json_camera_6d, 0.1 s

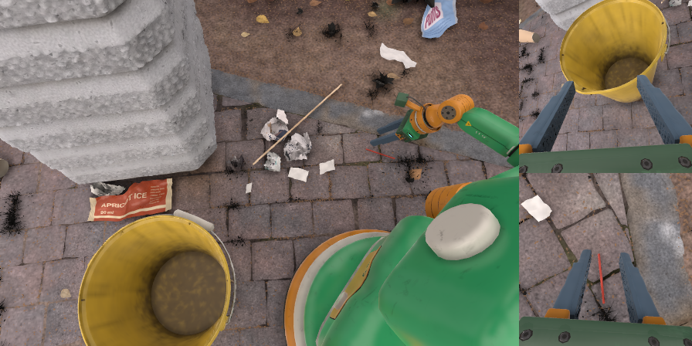R 339 -104 862, -37 15 92, 55 -77 34, 36. L -146 332 391, -26 -43 86, 96 -2 28, 80. Camera 846, -4 -37 -93
{"right": {"position": [0.339, -0.104, 0.862], "rotation": [-0.754, -0.626, -0.199, 0.546, -0.766, 0.341], "gripper": 0.036}, "left": {"position": [-0.146, 0.332, 0.391], "rotation": [0.109, -0.901, -0.420, 0.960, -0.015, 0.281], "gripper": 0.080}}

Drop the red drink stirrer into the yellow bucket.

{"right": {"position": [0.342, -0.087, 0.885], "rotation": [-0.787, -0.595, -0.167, 0.533, -0.790, 0.304], "gripper": 0.036}, "left": {"position": [-0.146, 0.332, 0.391], "rotation": [0.108, -0.902, -0.419, 0.959, -0.016, 0.281], "gripper": 0.080}}
